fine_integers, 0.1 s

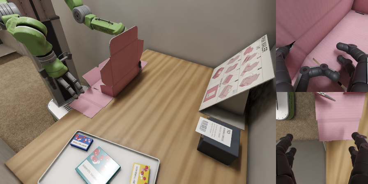R 557 -196 888, 9 12 -99, 98 16 11, 126, tips 18 -72 147, 18 74 146, -18 73 146, -18 -72 146. L 605 159 838, 67 -41 -62, -62 -76 -17, 86, tips 18 37 140, 18 -65 146, -18 22 98, -18 46 147. Base. Camera 1096 -363 1318, -46 57 -68, 76 64 3
55720,-19595,88829,-20119,-23893,-2289,12610,1833,-7217,14662,1842,7351,14621,-1842,7342,14638,-1842,-7248,14640,60469,15892,83792,25065,-10085,12953,8634,1830,3745,13964,1842,-6489,14598,-1842,2168,9774,-1842,4626,14702,0,0,0

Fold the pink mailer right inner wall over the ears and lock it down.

53439,-23425,86098,-19690,-23508,-2919,12610,1833,-7392,14705,1842,7440,14603,-1842,7430,14621,-1842,-7351,14608,60080,15956,81888,25285,-10468,12894,8325,1829,3788,13993,1842,-6123,14700,-1842,2158,9770,-1842,4644,14855,11,1,0
